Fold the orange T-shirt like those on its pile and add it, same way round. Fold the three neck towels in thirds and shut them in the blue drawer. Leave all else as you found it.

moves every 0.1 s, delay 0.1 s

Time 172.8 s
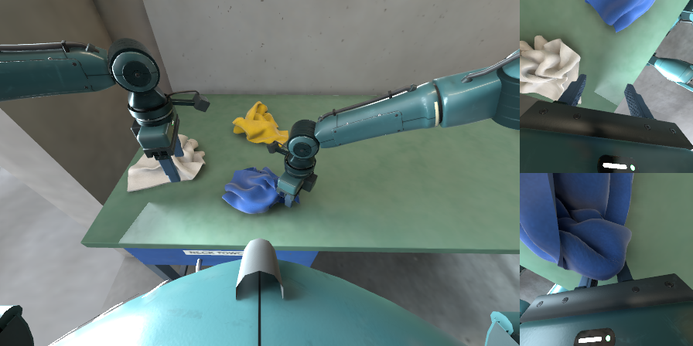C547 R522619331500600500557500582026e583526308 L453584333500600500515500401070e389522293 E500548

hold
R500501500500500500490
hold
R500500500
hold
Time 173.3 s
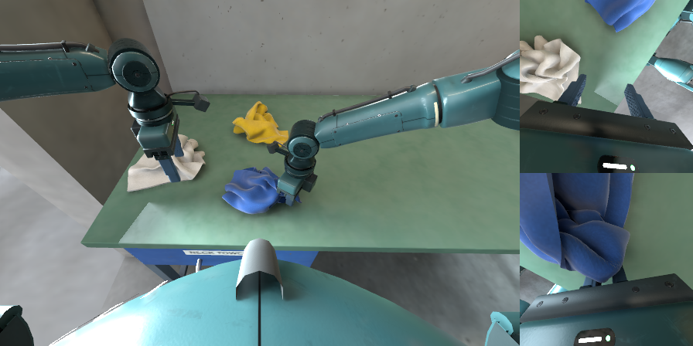C547 R522619331500600500557500582016e583526308 L453584333500600500515500401070e389522293 E500548

R500500500500500500492
R500500500500500500492
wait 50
R500500500500500500497
hold
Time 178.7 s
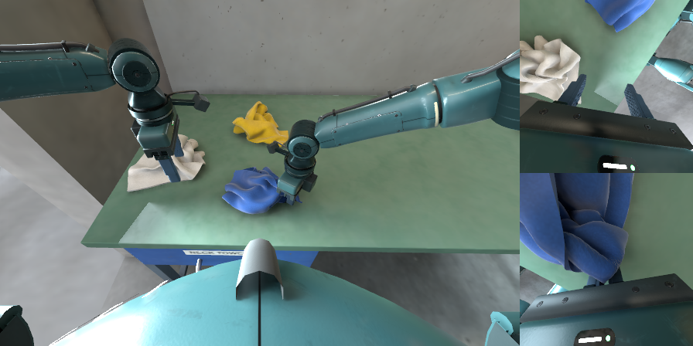C547 R522619331500600500557500582008e583526308 L453584333500600500515500401070e389522293 E500548

hold
hold
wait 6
R500495501500501501500
R499490501501501503500
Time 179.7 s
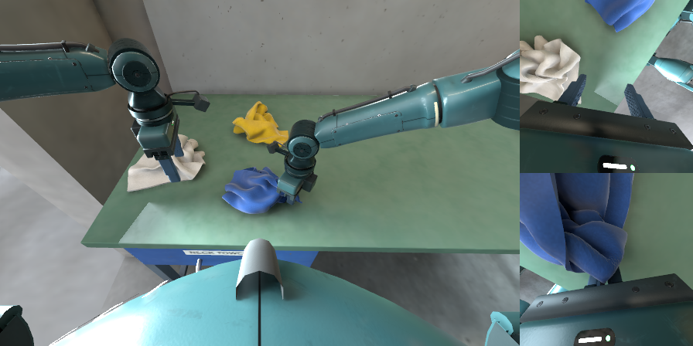C547 R522619331500600500557500582006e583526308 L453584333500600500515500401070e389522293 E500548

R499484502502501504500
R499478503503501505500
R499472504504501507500e515485490
R498467504505501508500
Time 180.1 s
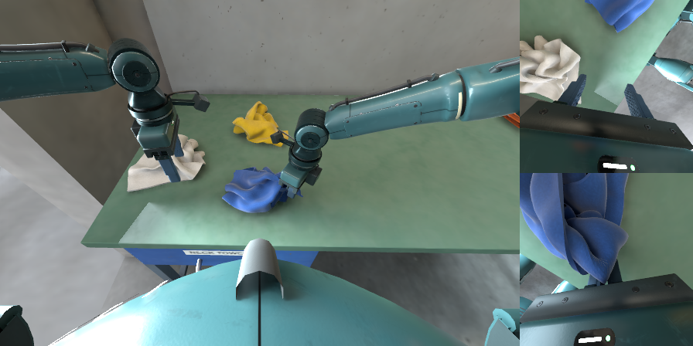C547 R521611332493600504558501581006e587523306 L453584333500600500515500401070e389522293 E500548

R497461504507501509500
R497456505509502511500
R497453506509502513500
R496453506509502513500e524487479
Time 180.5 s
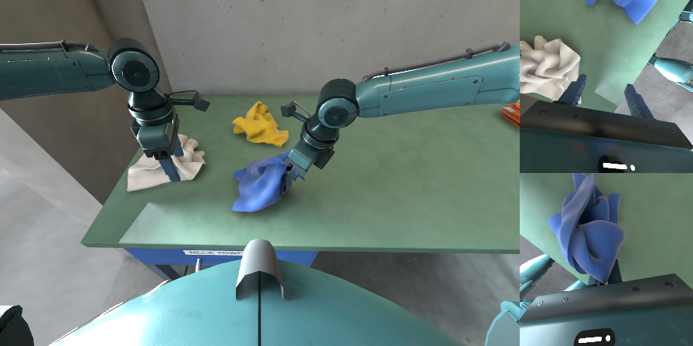C547 R520591334476596518560500580006e599515296 L453584333500600500515500401070e389522293 E500548

R496454505509502512500e520488480
R496453505509502512500e519491480
R496453505509501513500e519495480
R496452505510501513500e518496480
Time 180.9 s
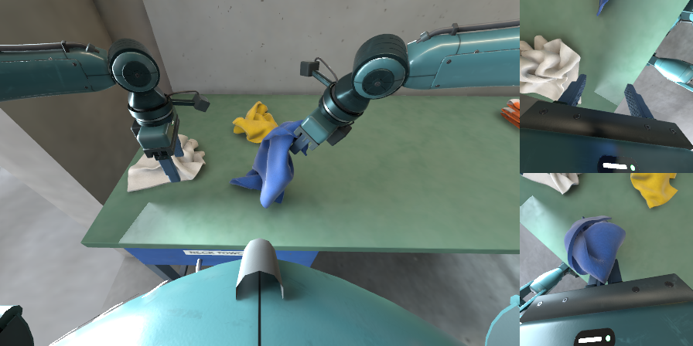C547 R518570336460586531562500578006e608511287 L453584333500600500515500401070e389522293 E500548

R497453505510502512500e516497482
R497452505509502512500e514497483
R498453505508502511500e511496485
R498452504508502510500e508496487
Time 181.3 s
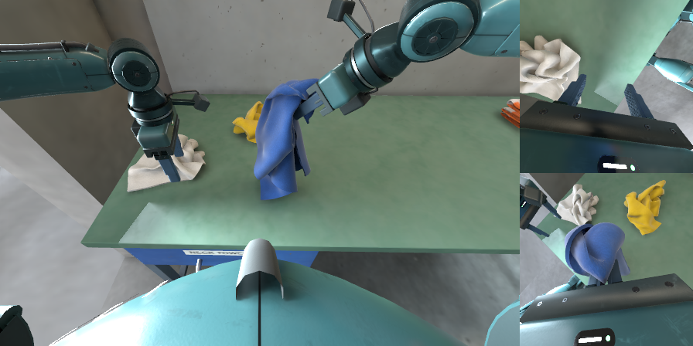C547 R517552338448574543564500577006e612510282 L453584333500600500515500401070e389522293 E500548

R498453504508501509500e506495489
R498453504507501509500e504494491
R498453504507501508500e502494493
R498452504507502508500e501494494
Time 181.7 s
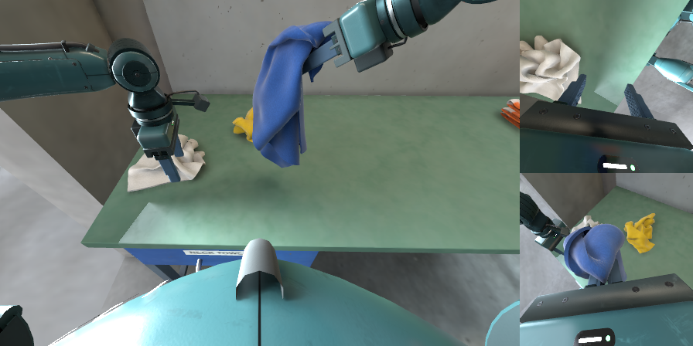C547 R516532340440562551565500576006e615508277 L453584333500600500515500401070e389522293 E500548

R499451504507502508500e500493494
R499452503507501508500e500492494
R499452503507501508500
R499452503507502508500
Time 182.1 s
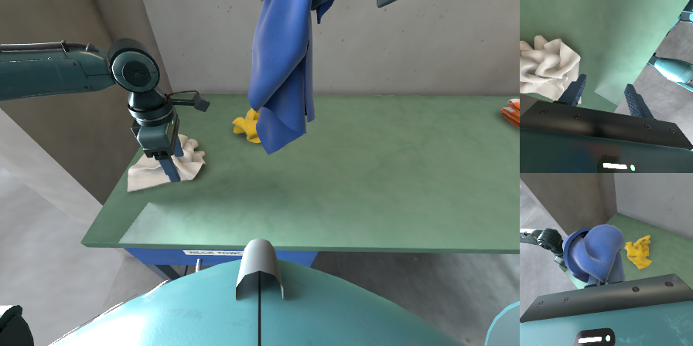C547 R516508342435547559567500574006e615504274 L453584333500600500515500401070e389522293 E500548

R498452503507502508500
R498453502506501508500e495491498
R499456502506501507500e496490497
R500463502506501506500e496492498
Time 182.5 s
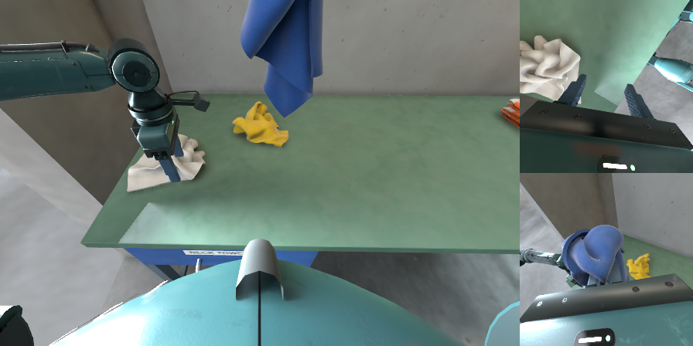C547 R515490343432535564568500573006e613501273 L453584333500600500515500401070e389522293 E500548

R500469502505501505500
R500475502503501505500
R500481501502501504500
R500487500502501502500
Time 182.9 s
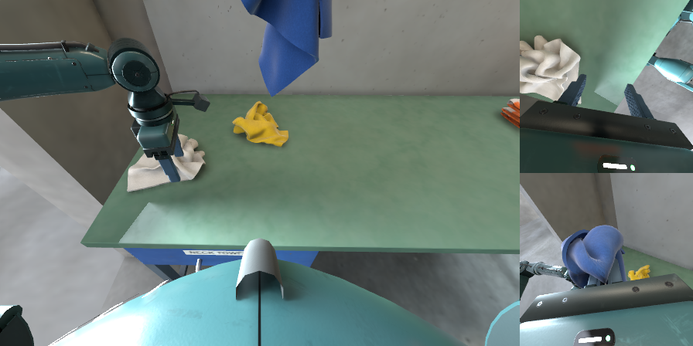C547 R515477344430526567569501572006e611498273 L453584333500600500515500401070e389522293 E500548

R500492500502500501500
R500497500501500501500
hold
hold
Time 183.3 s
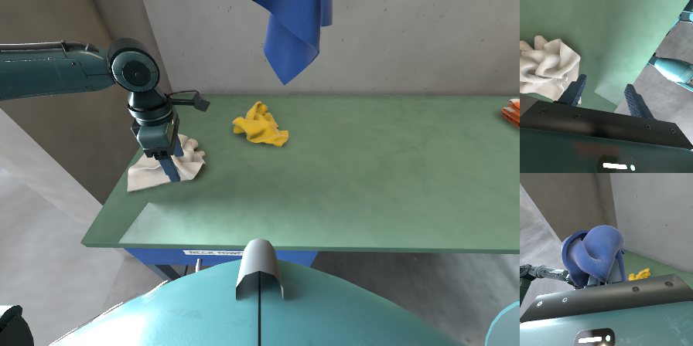C547 R515475344430524567569501572006e611497273 L453584333500600500515500401070e389522293 E500548

hold
hold
hold
hold
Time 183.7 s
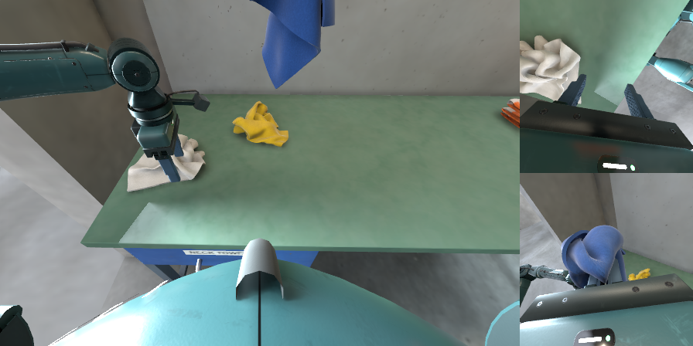C547 R515475344430524567569501572006e611497273 L453584333500600500515500401070e389522293 E500548

hold
hold
R500500500501499498500
R500501500503499496500
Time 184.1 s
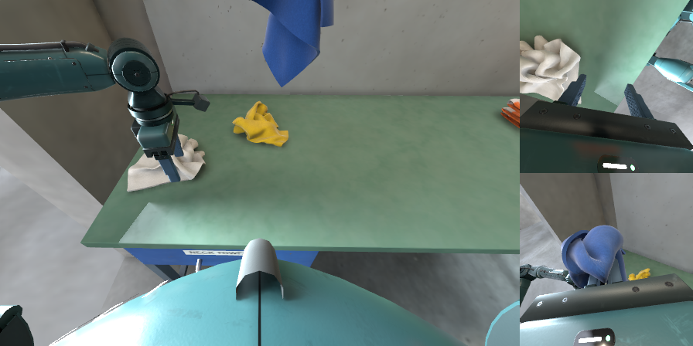C547 R515475344430524567569500572006e611497273 L453584333500600500515500401070e389522293 E500548

R500501500505498494500
R500502500507497492500
R500502500509496490500
R499502500511495488500
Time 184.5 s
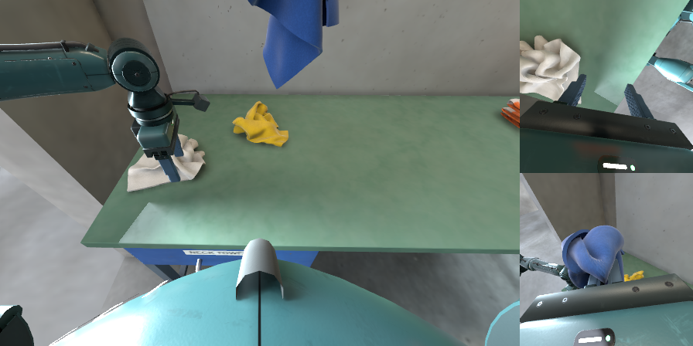C547 R515476344430526566566487574006e611498274 L453584333500600500515500401070e389522293 E500548

R499502499511495487500
R500502499511495487500e499498500
R500502499511494487500
R500502499511494487500
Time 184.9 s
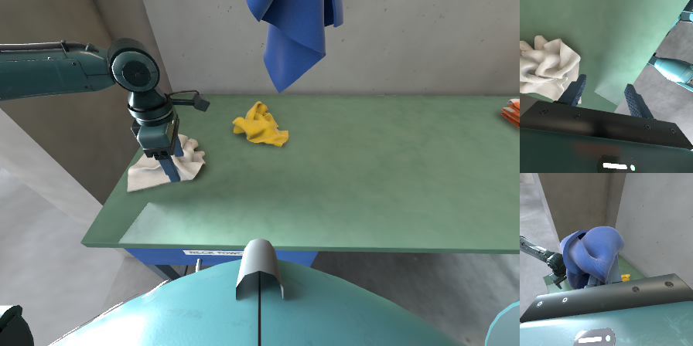C547 R515477344430529565555463575006e610498275 L453584333500600500515500401070e389522293 E500548

R500502500511495487500
R499502500511495487500
R499503500511495486500
R500503500511495487500
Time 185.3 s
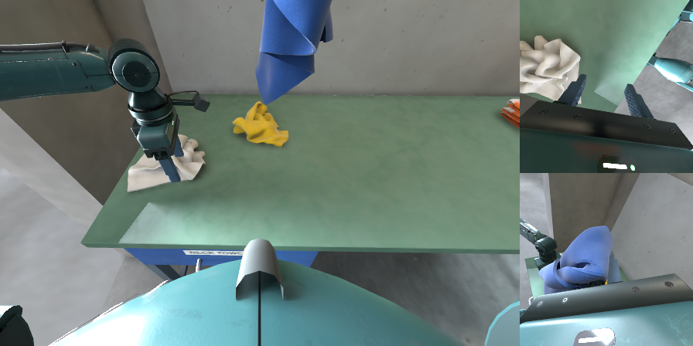C547 R515478344431533565537439570006e609498277 L453584333500600500515500401070e389522293 E500548

R500502499511494487500
R500502499511494487500
R499502500511494487500e498497500
R500502500511494487490
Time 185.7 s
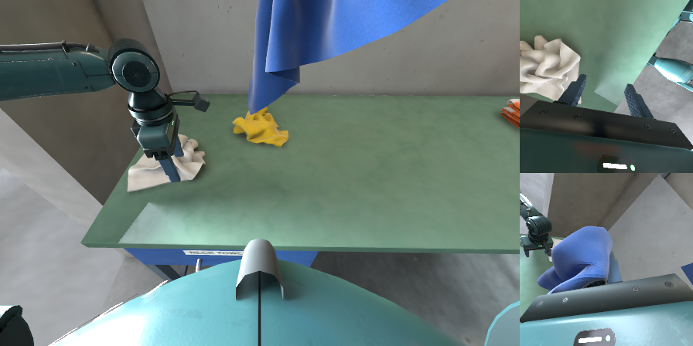C547 R515479343432536564517423561006e609498277 L453584333500600500515500401070e389522293 E500548

R500502500510494487500
R500502500510493488500
R500502500510493488500
R500503500511493487500
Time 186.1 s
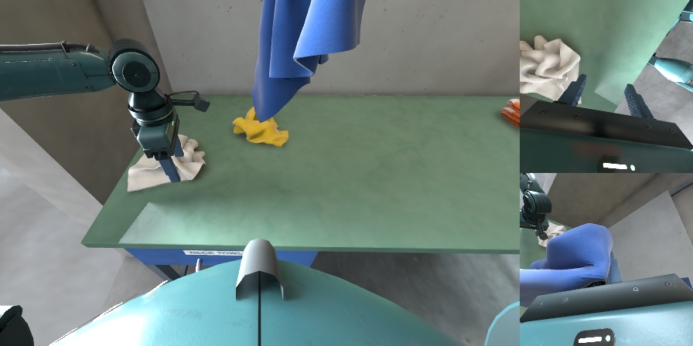C547 R515480343432538563498414551005e608498278 L453584333500600500515500401070e389522293 E500548

R500503500511492487500
R500502500511492488500
R500502500510493488500
R500502500510493487500
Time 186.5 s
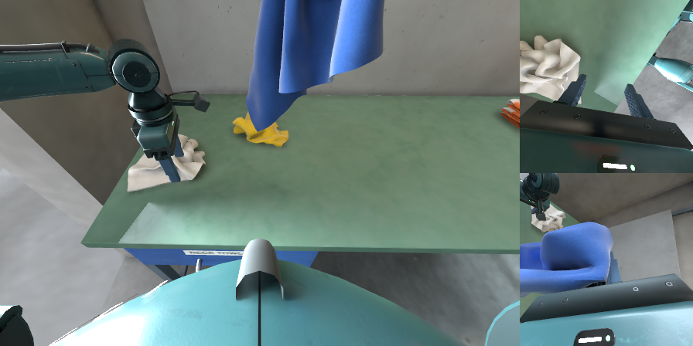C547 R515481343433542562474409533005e607499280 L453584333500600500515500401070e389522293 E500548

R500502500511493487500
R500502500511492487500e498498500
R500502499510492488500
R500502499510493488500
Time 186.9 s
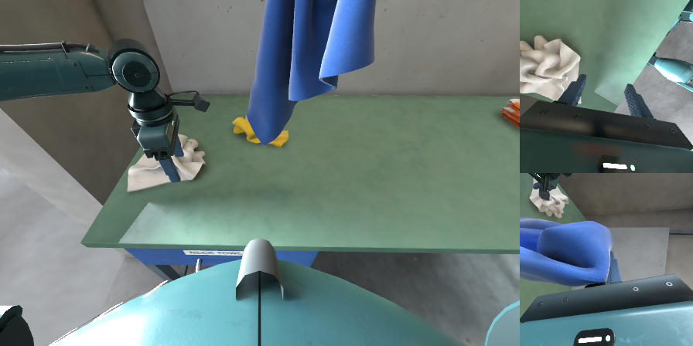C547 R515482343434544561456412517005e606499280 L453584333500600500515500401070e389522293 E500548

R500503500509494489500
R499502500508495491500
R500501500506496493500
R500500500504497495500
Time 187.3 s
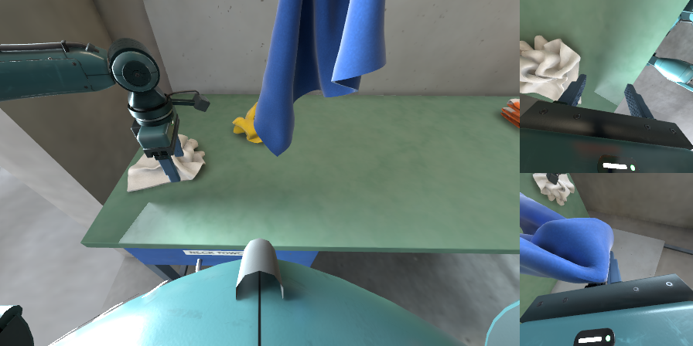C547 R515483343436547561442419501005e606499281 L453584333500600500515500401070e389522293 E500548

R500500500502498497500
hold
hold
hold
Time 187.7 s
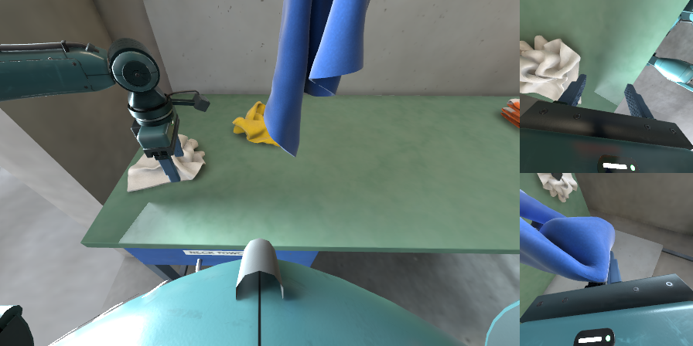C547 R515483343436547561440420499005e605498281 L453584333500600500515500401070e389522293 E500548

hold
hold
hold
hold
